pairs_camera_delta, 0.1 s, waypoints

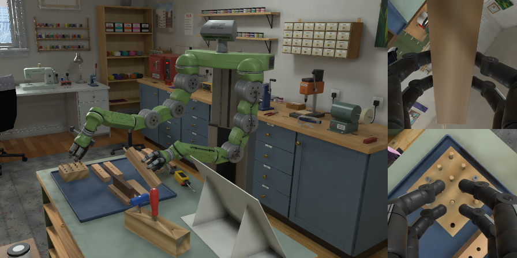R -597 141 1777, -50 79 34, 21 -27 94, 16, tips 18 -16 147, 18 16 147, -18 16 146, -18 -16 147. L -217 167 1509, -57 25 -78, 52 -63 -58, 42, tips 18 30 145, 18 -29 145, -18 -29 145, -18 30 145. Base. Camera 747, 2 -96 -28

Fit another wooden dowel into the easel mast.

R: position x=-5 y=+11 z=+3 grip=-1 thumb thumb_x=+0 thumb_y=+1 thumb_z=+0 index index_x=+0 index_y=+0 index_z=+0 middle middle_x=+0 middle_y=+1 middle_z=+1 ring ring_x=+0 ring_y=+1 ring_z=+0 | L: position x=+1 y=+0 z=+0 rotation rx=-0.1 ry=+0.2 rz=-0.4 grip=-14 thumb thumb_x=+0 thumb_y=-46 thumb_z=-26 index index_x=+1 index_y=+60 index_z=-49 middle middle_x=+1 middle_y=+60 middle_z=-48 ring ring_x=+1 ring_y=-62 ring_z=-41 | base forward=+0 left=+0 turn_left=+0.0
